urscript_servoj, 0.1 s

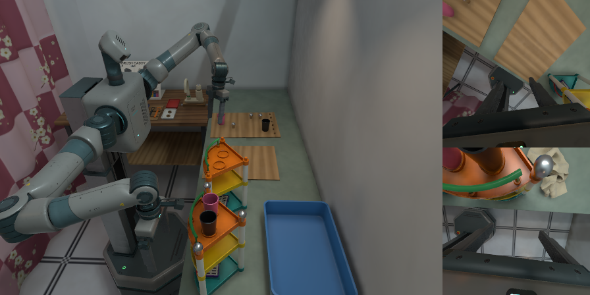R joints 83 96 -73 116 95 -99 21, 384 -580 256, 0 0 -100, 0 -100 0, 128. L joints 126 51 -124 129 114 -68 116, 434 223 260, -11 -14 -98, 76 -65 1, 71. Torso joints 753. Base. Camera 668 -1091 1031, -12 80 -59, 99 14 -2
servoj([1.4513, 1.6703, -1.2656, 2.0325, 1.6650, -1.7314, 0.3722]) # right
rq_move(0) # right
servoj([2.2041, 0.8826, -2.1648, 2.2561, 1.9924, -1.1817, 2.0252]) # left
rq_move(114) # left
set_torso([0.753])
set_base([0.000, 0.000, 0.0000])

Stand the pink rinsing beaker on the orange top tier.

servoj([1.4505, 1.6701, -1.2665, 2.0327, 1.6636, -1.7304, 0.3725]) # right
servoj([2.1687, 1.0564, -2.1840, 2.2631, 1.8787, -1.2905, 1.8040]) # left
set_base([0.000, 0.000, 0.0001])
